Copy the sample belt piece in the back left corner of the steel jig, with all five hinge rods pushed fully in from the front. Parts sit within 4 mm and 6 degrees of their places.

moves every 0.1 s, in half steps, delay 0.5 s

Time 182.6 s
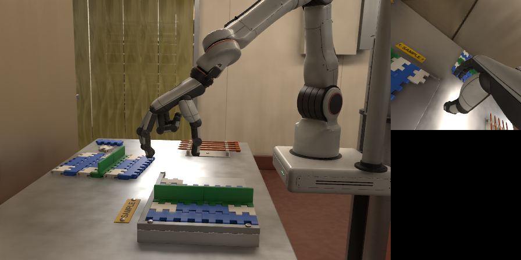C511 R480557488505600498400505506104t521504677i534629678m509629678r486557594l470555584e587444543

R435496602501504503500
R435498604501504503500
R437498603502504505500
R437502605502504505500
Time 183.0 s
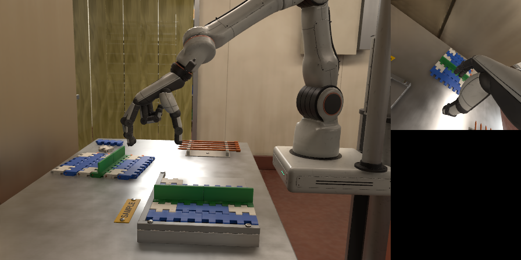C511 R466555511504600498400504509114t521499677i534634678m509634678r486557594l470555584e584444547

R435504602501504503500
R435506602501506503500
R435508602
R438512601502504505500
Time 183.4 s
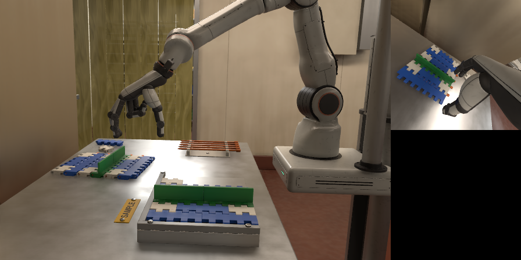C511 R451554533504600499401504511114t521499677i534634678m509634678r486557594l470555584e576446549

R438518601502504505500
R441524593
R445530587501504504500
R464534559
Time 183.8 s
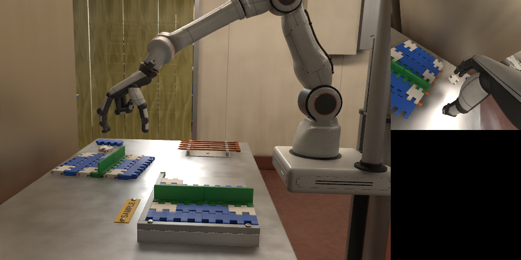C511 R436555556503600499401503514114t521499677i534634678m509634678r486557594l470555584e565450553

R480532531
R491518512
R499506502
hold
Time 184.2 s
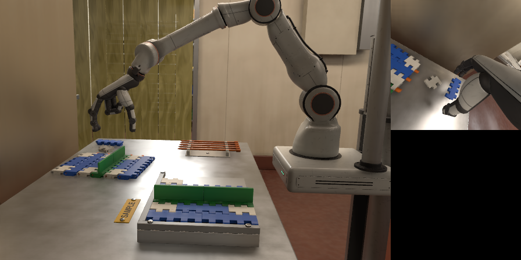C511 R422560577502600499401502515114t521499677i534634678m509634678r486557594l470555584e552457561

hold
hold
hold
R503498499
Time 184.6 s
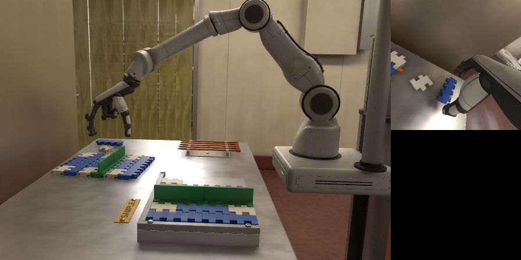C511 R418565584500600499401501517114t521499677i534634678m509634678r486557594l470555584e545463565

R503498497
hold
hold
hold
R499514502
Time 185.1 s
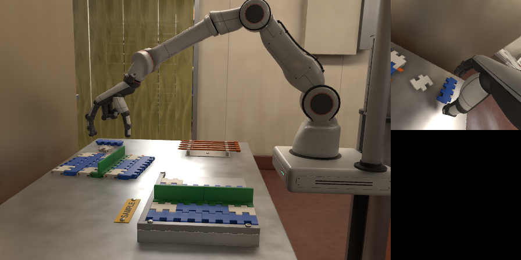C511 R418566584500600499401500517114t521499677i534634678m509634678r486557594l470555584e545462564

R499528502502500501500
R502532501
R502526501
R504514501500500500500
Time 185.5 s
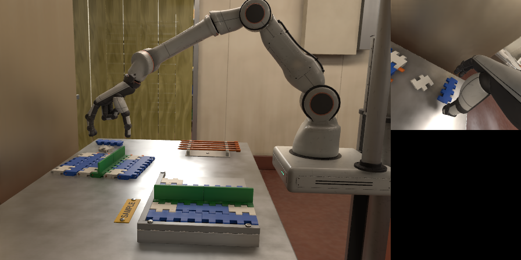C511 R418566584500600499401500517114t521499677i534634678m509634678r486557594l470555584e545462564

hold
hold
Rm499500501
Rt500502500i500497500m499497501
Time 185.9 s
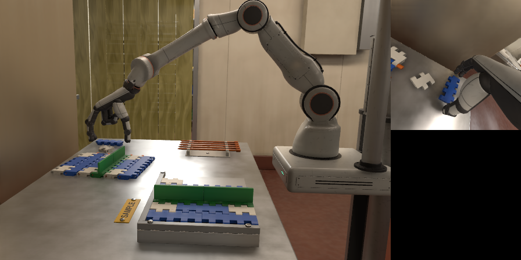C511 R418571584500600500401500517114t521499677i534634678m509634678r486557594l470555584e544464565

Rt500508500i500492500m499491500
Rt500512500i500488500m500488500
Rt500511500i500490500m500489500
Rt500504500i500499500m500495500
Rt500502500i499499500m500499500
Rt501508500i499496500m500497499r500500497l500501498
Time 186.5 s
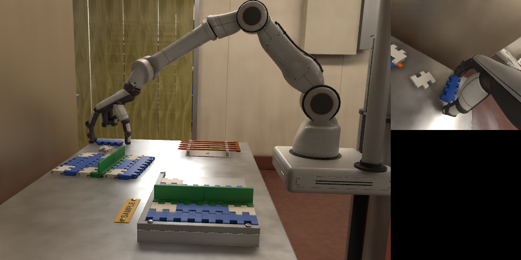C511 R418572584499600500401499517113t521499677i534633678m509634678r486557594l470555584e543464565

Rt501514500i499492500m500494499r500500496l501500496
R503496499t501515500i500492500m500493499r500500496l501501496
R509478488t500516500i500490500m500491500r500500496l501501496
R520458475r500500496l501501496
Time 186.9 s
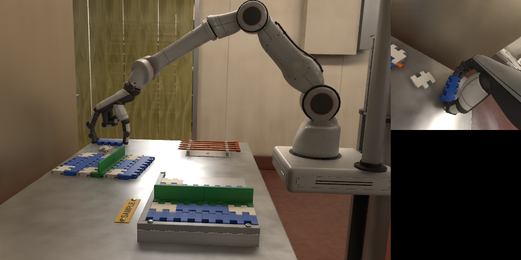C511 R418572584499600500401499517097t521507677i534625678m509625678r486557594l470555584e543464565

R538448448500498500500r500501496
R558452423r500501496l500501497
R567462409501498498500t501517500r500501496l500501497
R571470404501496498500
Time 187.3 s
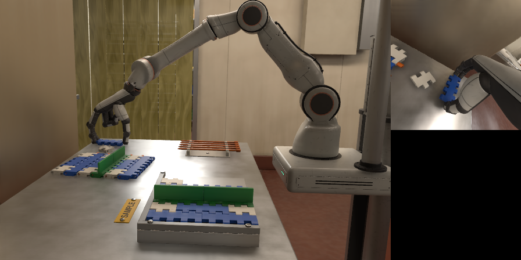C511 R418572584500600500401500517095t522508677i534624678m509624677r486557590l470556580e543464565

R571480402r499501496l500501497
R571484402499496497500
R572486401499496497500
R574488401499496497500r500502499l500501499
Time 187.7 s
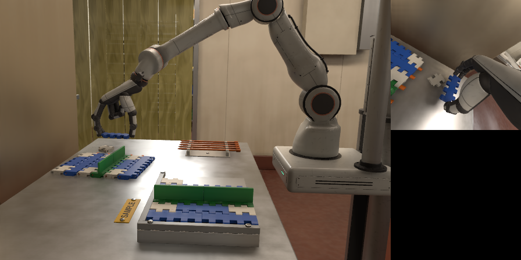C511 R428562570499600500401499516094t521508677i534624678m509624678r486558585l470557576e553456560

R575492399
R575494399499496497500
R572494401
R574496401499496496500
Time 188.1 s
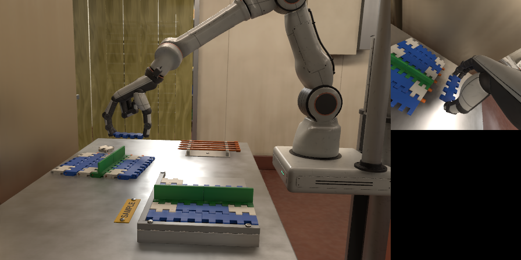C511 R443558549499600501401499514094t521508677i534624678m509624678r486559580l469559573e568449553

R574498401
R572498401499496497500
R572500401
R574502401497496497500
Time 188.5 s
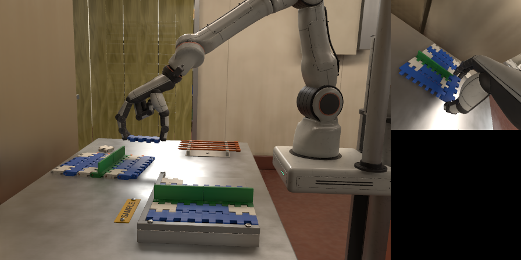C511 R459556527498600501401498511094t521508677i534624678m509624678r486560580l469560572e581445549

R574504401497496497500
R574504401499496497500
R572506401499496497500
R571508402497496497500
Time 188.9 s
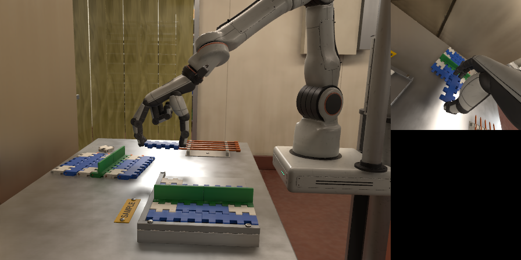C511 R473556508499600501400499510094t521508677i534624678m509624678r486560580l469560572e589443548

R570512406497496497500
R565514413499496497500
R550514433
R533514457
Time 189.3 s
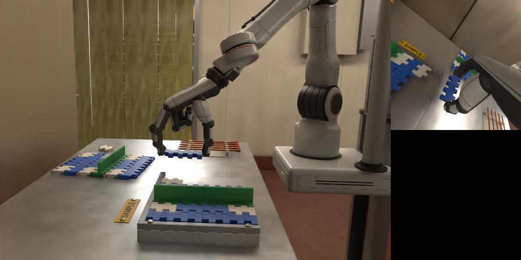C511 R491557484499600501400498507094t521508677i534624678m509624678r486560580l469560572e592443547

R516510480497498497500
hold
hold
hold
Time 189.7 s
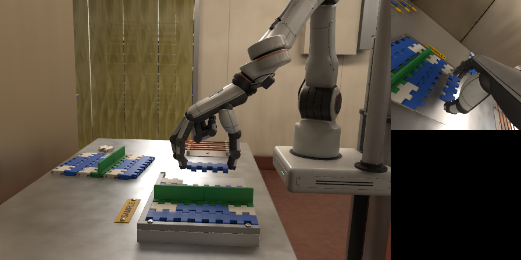C511 R505559464499600501400498505094t521508677i534624678m509623678r486560580l469560572e591444541

hold
hold
R499498502
R499498504
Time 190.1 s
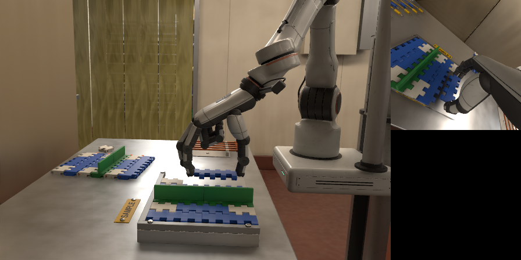C511 R508561460500600500400500505094t521508677i534624678m509624678r486560580l469560572e590444538

hold
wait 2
R502508501
R504518499500502500500
R504522499
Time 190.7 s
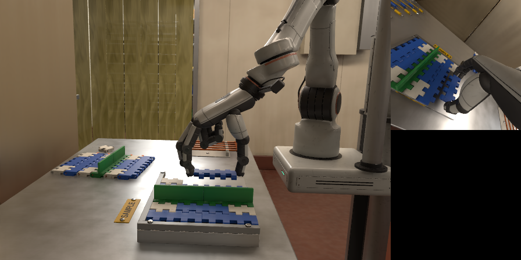C511 R508561460500600500400500504094t521508677i534624678m509624678r486560580l469560572e590444538

R502518501
hold
R501500503
hold
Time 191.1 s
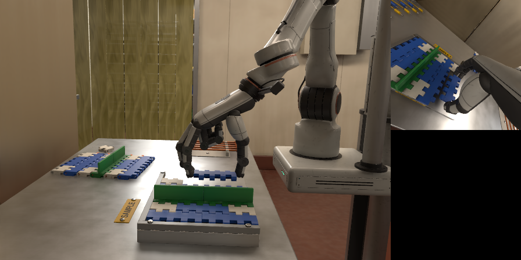C511 R508563460500600500400500505094t521508677i534624678m509624678r486560580l469560572e590445538

hold
R499498502t501513500i499493500m500494499
Rt500504500i500498500m500498500
Rt500499500i500501500m500501500
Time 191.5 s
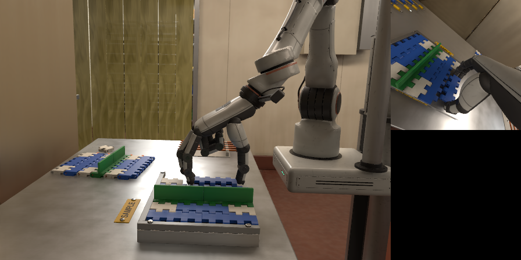C511 R509566459500600500400500505094t521508677i534624678m509624678r486560580l469560572e589445535

Rt500499500i500501500m500501500
Rt500499500i500502500m500502500
Rt500498500i500503500m500503500
Rt500497500i500504500m500504500
Rr500499502l500499502
Rt500499500r500496504
Rr500498508l501497507
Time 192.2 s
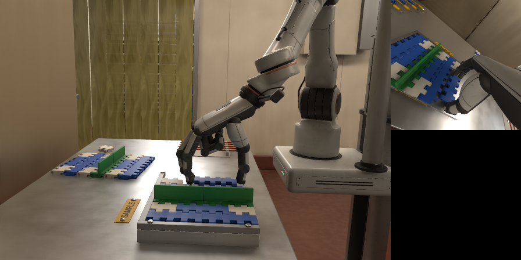C511 R508566460500600500400500505098t521506677i534625678m509625678r486560580l469560572e589445536

R501498503499500502500r500499506l501498504
R504492501501500509500r500500504l501498507
R506486500502500518500r500500503l501499506
R505486498501500520500r500500503l501499506
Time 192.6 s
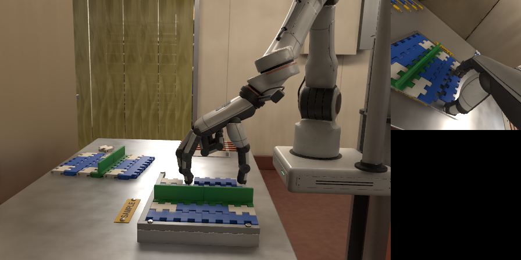C511 R508566460500600500400500505104t521503677i534629678m509629678r486560580l469559572e589445536

R498492495500498517500r500500503l501500503
R480496497500498511500r500500503
R467500503r500500503
R471500504t501501500
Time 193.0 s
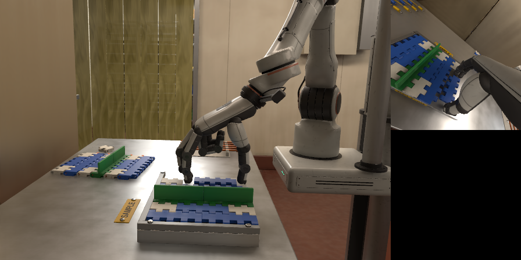C511 R508565460497600500400497505105t521503677i534629678m509629678r486557588l469556579e589445536

R482498502
hold
hold
R511498506
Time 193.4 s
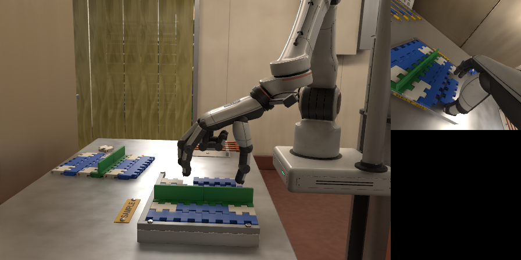C511 R506563459485599501401485504105t521503676i534629678m509629678r486557592l470556584e590445535

R524498511
R541496528499500496500
R556496544499500491500
R564498553500500489500
